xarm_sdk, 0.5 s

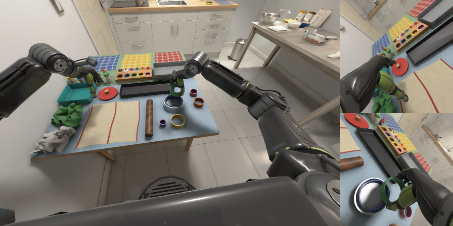R 593 -122 90, -1 0 -100, 91 42 0, 79, tips 15 0 125, 21 94 125, 4 95 125, -12 90 121, -27 89 109. L 583 282 153, -1 0 -100, -100 0 1, 96, tips 15 12 123, 21 -106 124, 4 -106 125, -13 -107 122, -28 -104 102. Base. Camera 97 -10 519, 60 -9 -79, -14 -99 0
right.set_servo_cartesian([592.9, -122.0, 90.3, -179.7, -0.2, 115.1])
right.set_gripper_position(702)
right.move_thumb(14.7, 0.2, 124.5)
right.move_index(21.1, 94.3, 125.3)
right.move_middle(3.7, 94.7, 125.3)
right.move_ring(-12.1, 89.5, 121.3)
right.move_little(-27.4, 89.2, 109.2)
left.set_servo_cartesian([582.5, 281.5, 152.8, 179.5, -0.1, -90.1])
left.set_gripper_position(850)
left.move_thumb(15.1, 12.0, 123.1)
left.move_index(21.1, -105.7, 124.2)
left.move_middle(4.0, -106.2, 125.3)
left.move_ring(-12.5, -106.9, 121.5)
left.move_little(-28.1, -104.4, 102.2)
base.move(0.0, 0.0, 0.0)

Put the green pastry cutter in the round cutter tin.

right.set_servo_cartesian([554.3, -94.0, 82.2, -179.5, -0.3, 122.5])
right.set_gripper_position(571)
right.move_thumb(15.8, 16.1, 125.0)
right.move_index(21.1, 84.3, 126.2)
right.move_middle(4.4, 90.8, 125.3)
right.move_ring(-12.1, 89.2, 121.4)
right.move_little(-27.9, 91.2, 108.9)
left.set_servo_cartesian([582.7, 281.6, 152.7, 179.6, -0.1, -90.1])
base.move(0.0, 0.2, 0.0)
